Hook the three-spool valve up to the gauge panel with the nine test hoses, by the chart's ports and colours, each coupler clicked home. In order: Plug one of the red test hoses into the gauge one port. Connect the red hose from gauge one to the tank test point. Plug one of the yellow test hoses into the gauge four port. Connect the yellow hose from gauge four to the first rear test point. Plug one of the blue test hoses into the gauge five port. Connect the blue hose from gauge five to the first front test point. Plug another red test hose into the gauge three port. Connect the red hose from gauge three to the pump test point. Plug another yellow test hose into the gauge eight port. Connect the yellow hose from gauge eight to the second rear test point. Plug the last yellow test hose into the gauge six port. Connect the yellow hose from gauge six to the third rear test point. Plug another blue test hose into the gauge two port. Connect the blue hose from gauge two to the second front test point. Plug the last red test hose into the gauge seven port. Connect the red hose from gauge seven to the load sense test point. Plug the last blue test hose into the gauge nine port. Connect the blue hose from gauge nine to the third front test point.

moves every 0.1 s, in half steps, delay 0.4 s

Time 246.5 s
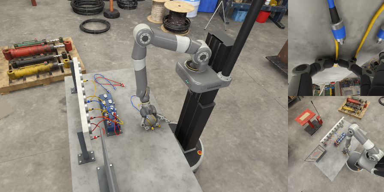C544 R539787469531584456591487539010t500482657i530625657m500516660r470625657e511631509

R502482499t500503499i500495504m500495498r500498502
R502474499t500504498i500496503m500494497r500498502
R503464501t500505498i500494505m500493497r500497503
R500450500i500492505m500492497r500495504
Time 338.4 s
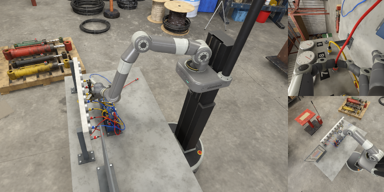C544 R418749526427530561511594468000t500487656i530610668m500511658r470611667e508641507

hold
hold
Ri500498501r500497501
R486498489
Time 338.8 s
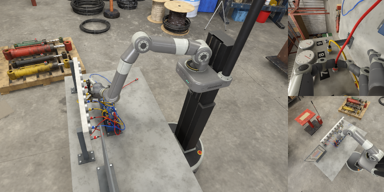C544 R417749526426530561511594468000t500487656i530601674m500511658r470603673e508641507

R493498490
R499498492r500497501
R504500494
R507500495
hold
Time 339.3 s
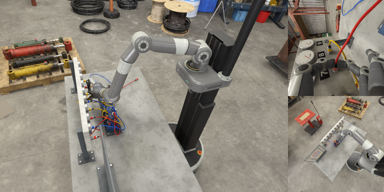C544 R417749526426530561511594468000t500487656i530598675m500511658r470597675e508641507

hold
Rt500515491i500502499m500476484r500502499
Rt500506496i500512493m500488493r500514493
Rt500495500i500516490m500503499r500522487
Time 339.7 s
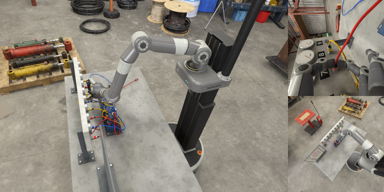C544 R417749526426530561511594468000t500487657i530598676m500511659r470595676e508641507

Rt500491501i500522484m500509501r500520487
Rt500491501i500518486m500510501r500519486
Rm500509502r500517486
Rt500497500i500505496m500503501r500514487
Rt500499500i500502498r500508492
